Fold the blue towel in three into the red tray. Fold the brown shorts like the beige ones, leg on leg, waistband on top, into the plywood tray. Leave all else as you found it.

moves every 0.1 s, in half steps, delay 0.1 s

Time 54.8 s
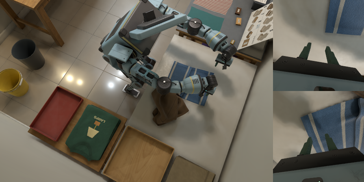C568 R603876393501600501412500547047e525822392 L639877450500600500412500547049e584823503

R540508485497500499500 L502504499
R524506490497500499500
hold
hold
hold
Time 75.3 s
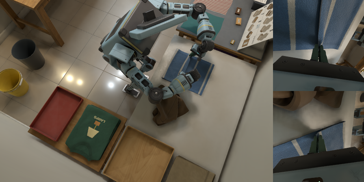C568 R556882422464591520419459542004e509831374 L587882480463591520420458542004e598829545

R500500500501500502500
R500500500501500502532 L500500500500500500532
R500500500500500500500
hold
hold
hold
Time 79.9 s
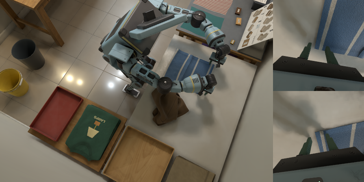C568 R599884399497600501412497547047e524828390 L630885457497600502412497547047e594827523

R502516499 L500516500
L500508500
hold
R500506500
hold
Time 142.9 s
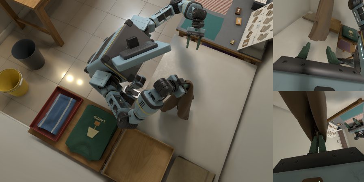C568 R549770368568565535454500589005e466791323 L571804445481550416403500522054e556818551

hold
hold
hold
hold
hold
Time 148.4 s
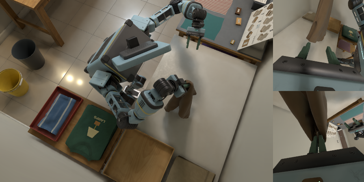C568 R549770368568565535454500589005e466791323 L571804445481550416403500522054e556818551

R499498498505502502500 L500498500
R499498498507506505500 L500496500497500499503
R498498496511510510500 L501494502
R496496497515512513500 L504494503496502502500
R496496495517514516500 L504492503496502502500
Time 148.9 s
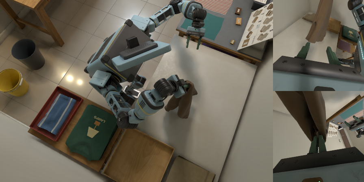C568 R548769367566567536461490591005e466790324 L571802446480549415403500523057e556818551

R497496495518516518500 L504490503496500502504
R497496493520516519500 L504490503496500500500
R497496493519516517500 L504492503496500500500
R496498495519516517500 L504490503496500502500
R496498495519516517500 L504490503496502502504
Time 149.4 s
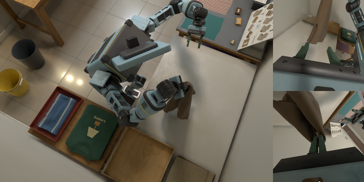C568 R548769365559571539479468592005e468788326 L572800446479545413403500523061e556819551

R496496495520516519500e501490506 L504492503
R497496495520516519500 L504492503496500502500
R497496495518516518500 L502490504496500500500
R497498495518518518500 L502490504496500500504
R496498497519518517500 L503492501496500502500
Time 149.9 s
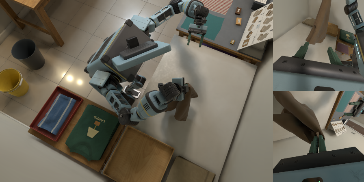C568 R547768364552574543501449586005e469786328 L573797447478542412403500524069e556819551

R496498497519516517500 L503492501496502502500
R496496495519516517500 L504492503496502500500
R496496495519516517500 L504492503496500502503
R496496495520516519500 L504492503496500502500
R496498497520516519500e500492504 L503492501
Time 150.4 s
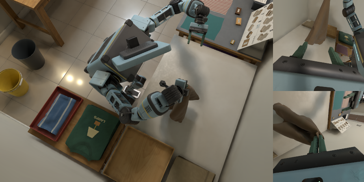C568 R546768363546574549524436574005e470785329 L574795448477539411403500525072e556819551

R498498496518516518500 L503492501496502500500
R496496495518516518500 L501490502496502500504
R496498497519516517500 L503492501496500502500
R498498496519516517500 L503492501496500502500
R498498496519516517500 L503492501496500502500e499496503
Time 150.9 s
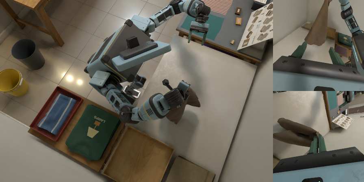C568 R545767362541572556546431556005e470785330 L575793448476535410403500526076e557819551

R496498497519516517500 L503492501496500502504e499494503
R496498497520516519500 L502492504496502500500
R496498497519516520500 L501494502
R496498497518516518500 L503494501498500501500
R496498497519516517500 L503494501498500501504
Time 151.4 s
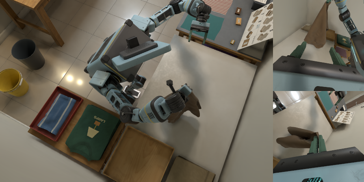C568 R544767361537569562565433535005e471785329 L576791448475532409404500526080e556819551

R497498495519518517500 L503492501496500502500
R498498496518516518500 L503492501496502502500
R498498496519516517500 L503494501
R498498496520516519500 L503494501497500499503
R496498495520516519500 L501492502496500500500
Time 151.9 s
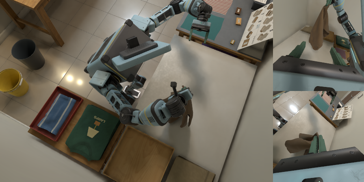C568 R544767360535563569580442512005e470787328 L577789448474530408404500527087e557819550

R496498497518516518500 L501492502
R498498496518516518500e488502493 L503494501496502502500
R499500498519516517500 L503494501496502502504
R498498496519518517500 L503494501
R498498496519516520500 L502492499498500501500
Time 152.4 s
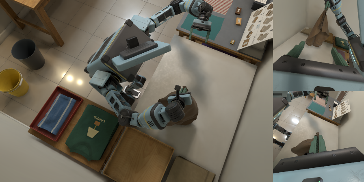C568 R543767359536556574590457489005e468789325 L577787449473527407404500528091e557819550

R498498496518516518500 L500492500496500500500
R498500496518516518500 L501494502496500500504
R496500497520516519500 L503494501
R498502496520516519500 L503494501498502501500
R500500496519516517500 L502494499496502502500
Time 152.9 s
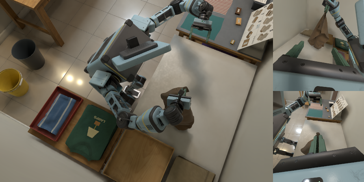C568 R543767358538549578592478469005e465792322 L578785449472524407404500529095e557819550

R498500496518516518500 L503494501496500502503
R499500498518516518500 L503494501496500502500
R498500496517514516500
R498500496512510512500 L500498500
R499500498508508507500 L500496500498500501500
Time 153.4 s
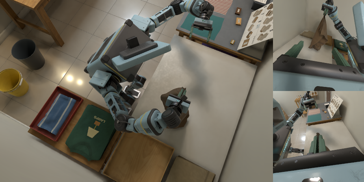C568 R542767357541543580589498455005e462795320 L578784449472521406404500529098e558820549

hold
hold
hold
hold
hold
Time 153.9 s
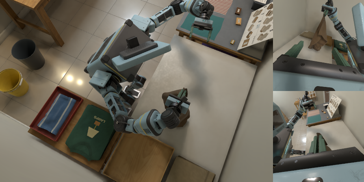C568 R542767357542542580589499454005e461795319 L578784449472520406404500529098e558820549

hold
R500498500501500502500
hold
R500500500
hold
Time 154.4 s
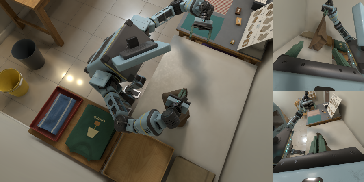C568 R542767357542543580589500454005e462795320 L578784449472521406404500529098e558820549

hold
hold
hold
hold
hold
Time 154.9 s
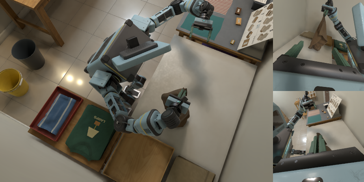C568 R542767357542543580589500454005e462795319 L578784449472521406404500529098e558820549

hold
hold
hold
hold
hold
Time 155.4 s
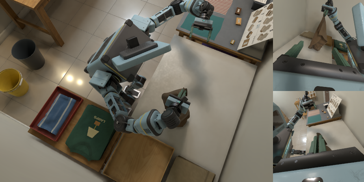C568 R542767357542543580589500454005e462795319 L578784449472521406404500529098e558820549

hold
hold
hold
hold
hold
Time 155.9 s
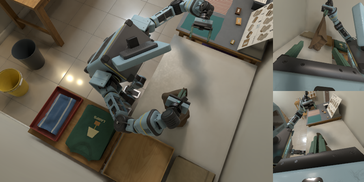C568 R542767357542543580589500454005e462795319 L578784449472521406404500529098e558820549

hold
hold
hold
hold
hold
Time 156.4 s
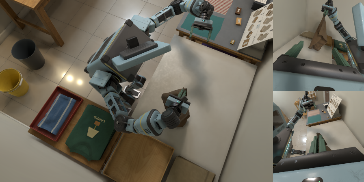C568 R542767357542543580589500454005e462795319 L578784449472521406404500529098e558820549

hold
hold
hold
hold
hold
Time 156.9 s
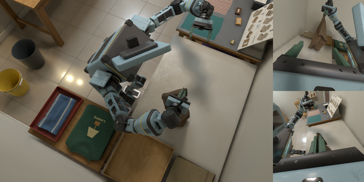C568 R542767357542543580589500454005e462795319 L578784449472521406404500529098e558820549

hold
hold
hold
hold
hold
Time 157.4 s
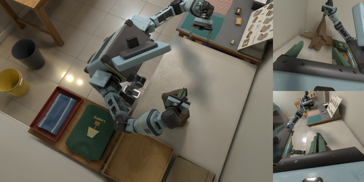C568 R542767357542543580589500454005e462795319 L578784449472521406404500529098e558820549

R496498502 L502502490500504500500
R495498503500498500500 L505506478500508500493
R493496503500496500500 L505510464500512500500
R490496507500494500500 L506512457500514500487
R487496511502492499500 L505512451500516500500
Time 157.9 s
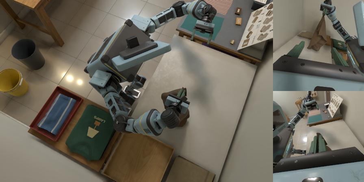C568 R541767358540543581590500456005e462795319 L579786442464521409407500537085e563820542

R487496511502492499500 L502512448498518501494
R486496509500492500500 L499514447498520501500
R486496509500492500500 L495514449500518500494e523498442
R486496509500492500500 L493514452500518500500e519496447
R486496509500492500500 L487514455497518499494
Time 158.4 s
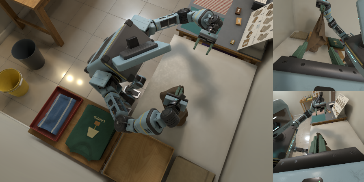C568 R538766360534542584593500462005e462795320 L579789429450520416414499551073e568821528

R487496511501492502500 L484512457497518499500
R487496511501492502500 L480514459500518500495
R486496509500492500500 L476514460504518503500
R486496509500494500500 L474514459507518505496
R488496508500494500500 L470514461507518505500
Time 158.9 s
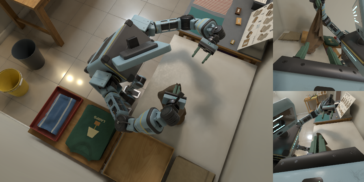C568 R534765363528543586595500470005e463795320 L573794416434520428426497567058e572822511

R488496508500492500500 L469514464507516505496
R488496508502492499500 L467514465507516505500
R488496508502494499500 L466514466507518505495
R488496508500494500500 L462514467508518507500
R488496508500492500500 L460514468510518506496
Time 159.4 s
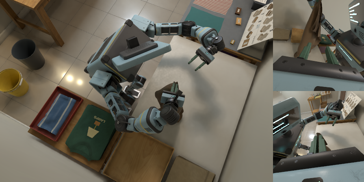C568 R530765365522542588597500476005e463795320 L563797406421520442439488578049e573822498

R489496510500492500500 L457514470509518505500e496494460
R488496508500494500500 L455512471507516505496
R488496508500494500500 L454512473507516505500
R490498507501494502500 L456512477507514505500
R494498505501494502500 L465510483504512505500
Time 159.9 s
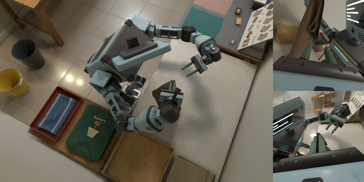C568 R527764368517542589598500482005e464795320 L551801398412520456453479585041e572822487

R495498503500496500500 L475506490504508503500
L487502495
hold
hold
hold
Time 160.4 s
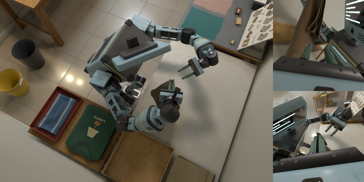C568 R527764368515542589599500483005e464795321 L547802397411519460456477587041e571823484

hold
hold
hold
hold
hold
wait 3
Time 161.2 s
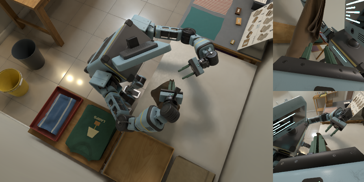C568 R527764368515542589599500483005e464795321 L548802397411519460456477587041e571823484

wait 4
L496502495
L489502492500502500497
L483502488
L480502485
L477504484
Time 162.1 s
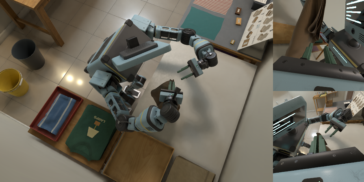C568 R527764368515542589599500483005e464795321 L545802395410519460457477587038e571823483

L474504484
L472504483
L472504483
L472504484
L472504484
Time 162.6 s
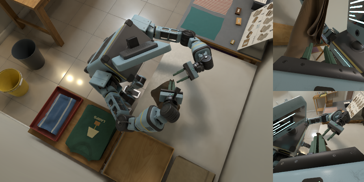C568 R527764368515542589599500483005e464795321 L537803390410520460457477587038e570824480

L472506484
L473506486500498500497
L473506486
L472506487
L472506489
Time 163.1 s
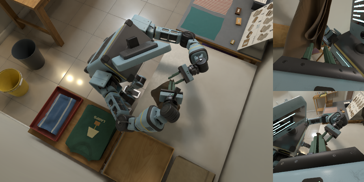C568 R527764368515542589599500483005e464795321 L530805386411520460456477587035e570825478

L473506491e499498498
L480504492
L487502495
hold
hold
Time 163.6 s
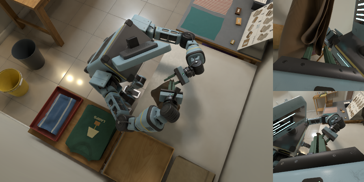C568 R527764368515542589599500483005e464795321 L524806384411520460456477587035e569825477

hold
L500500500500500500465
hold
hold
hold
hold
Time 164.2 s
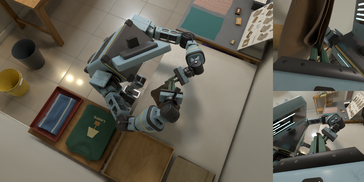C568 R527764368515542589599500483005e464795321 L524806384411520460456477587009e569825477

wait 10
R504506500 L505500502500500496500
R508512498500502500500 L511500504502500490500
R512522497500504500500 L520502504506498484500
R513528494500504500500 L524504504507496479500
R514532493500504500500 L528502507508496476500
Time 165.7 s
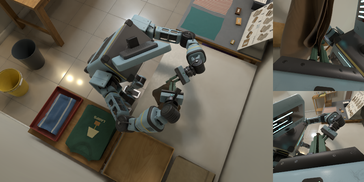C568 R529767368517543589598500482005e464797320 L527806384412527460454478586009e569822477

R517534494500506500500 L530502508510496475500
R517534494500506500500 L530502508509494473500
R517534494500506500500 L530502508509494473500
R518534496500506500500 L530502508509496473500
R518534496500506500500 L530502508509496473500
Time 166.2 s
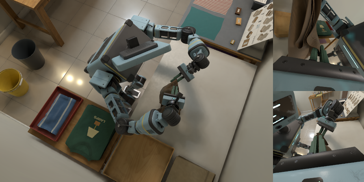C568 R534777366522542588597500476005e462804317 L536807387425552459445484582009e568809479

R517532494500506500500 L529500508509496473500
R515530495500504500500 L529500508509496473500
R514530498500504500500 L527500509509496473500
R514530498500506500500 L527502509509494473500
R514528498500506500500 L527500509510490475500
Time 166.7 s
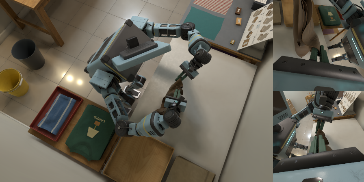C568 R538786365526542587596500471005e461809315 L544807389442573462438492578009e566799479

R513528496500506500500 L527498509508488476500
R513528498500506500500 L529496508507486477500
R513528498500504500500 L529498508507486477500
R514526498500504500500 L527498509507486477500
R513526498500506500500 L527496509507486477500
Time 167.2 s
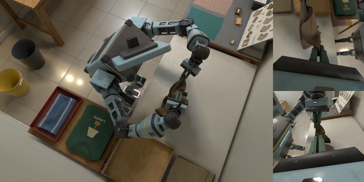C568 R542794364531542585594500466005e461813314 L552807391465586463429501570009e563791482

R513526500500506500500 L527496509507486477500e486466513
R513526500500504500500 L525496510507486477500
R513526500500504500500 L525494510507486477500
R513526498500506500500 L525496510507486477500
R511524499500506500500e494506496 L525496510506486475500
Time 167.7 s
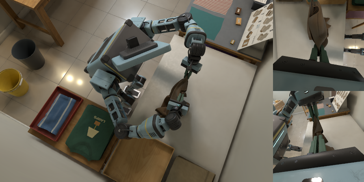C568 R546801364535542584592500462005e460816313 L559806394490593466421514560009e560783484

R512522501500504500500e495506498 L525494510506484475500
R512522503500504500500e497506499 L523492511507484477500e491486500
R512524503500506500500 L523492511507486477500e496496495
R512522501500506500500 L523494511507486477500e494494496
R511520499500506500500 L521490512507486477500e488482499
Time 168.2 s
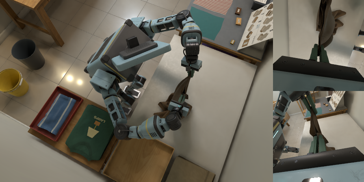C568 R549807364539542582590500457005e459818313 L566804397516595472419529550009e558779485

R510518502 L520492513506486480500
R508518503498504501500 L519492511506488480500
R507516501498504501500 L515494508506490484500
R504510498 L510494506504494489500e498500496
R501504497500502500500 L504496505500496496500
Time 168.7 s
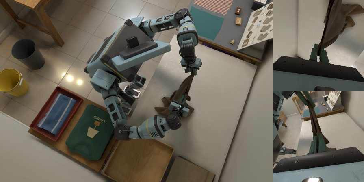C568 R552812365542542581589500454005e459820313 L570803400536591480420541543009e555776484

hold
L502496504500500500500
hold
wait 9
R498502496498500501534
hold
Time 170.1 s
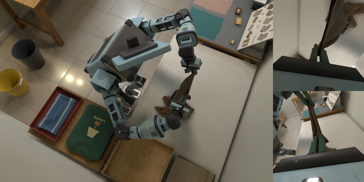C568 R552812365542542580589500453005e459820312 L571803400537591480420542542009e555776484

hold
hold
hold
hold
hold
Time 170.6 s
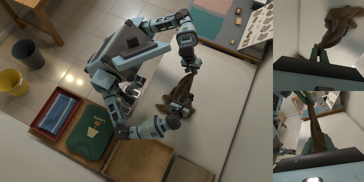C568 R552812365542542580588500453039e459820312 L571802400537591480420542542009e555776484

hold
hold
R497498493 L506490504498500496500
R490496485 L512480507497498490500
R486492476 L518466514496498487500
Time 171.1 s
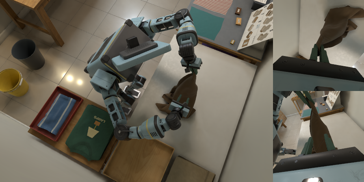C568 R551812364542542580589500453039e458820312 L572801401539590480421544542009e555775485

R483492468500500500503 L524454517495496480500
R483492464502500499500 L529446519494496478500e495490518
R480494463 L529444519493496477500e498494514
R481496465 L528442517492496475500e500496513
R483498468 L524438517492496475500e503500510
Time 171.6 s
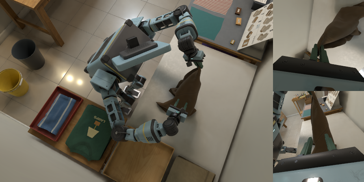C568 R546810355543541581588500453042e453820311 L579788405556579477429561537009e554773490

R485500469 L521438516493496477500e498496510
R486500471502500499505 L520440515493496477500
R485502474 L519438515493496477500
R486504476504500498505 L516438515494494478500e494494501
R490506478504500498500 L515436513495494480500e494496496
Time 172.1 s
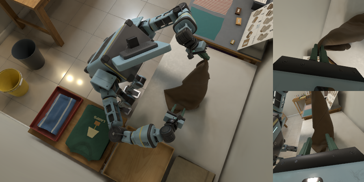C568 R542810347543540581588500453049e449822309 L585771410573563475444577530008e553771492

R490512478504500498500 L514438511495494480500e490488498
R489516481504500498500 L511434513493494481500e492490497
R490518483504500498505 L510434511493496481500e493494495
R493520486504498498500 L511438510494494483500e490492494
R494520487504500498500 L509442509494494483500e490490494
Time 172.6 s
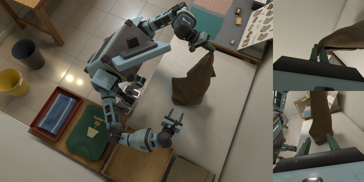C568 R539814341544536582588500453054e446825309 L588753413584548476457587523008e550768490

R493516490 L503456505496496487500
R495512494502500499500 L502470504497498490500
R499506498 L501484502
hold
L500498500
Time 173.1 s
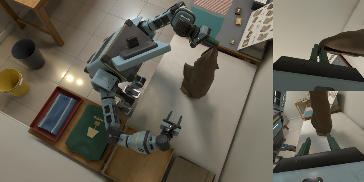C568 R538817339544534583588500453054e444827308 L590745414589540477464591519008e549767490

hold
hold
hold
L500500500
hold
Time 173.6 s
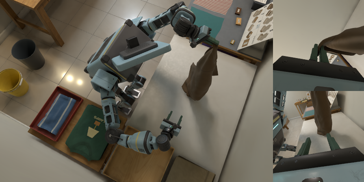C568 R538817339544534583588500453054e444827308 L590745414589540477464591519008e549767490

hold
hold
hold
hold
hold
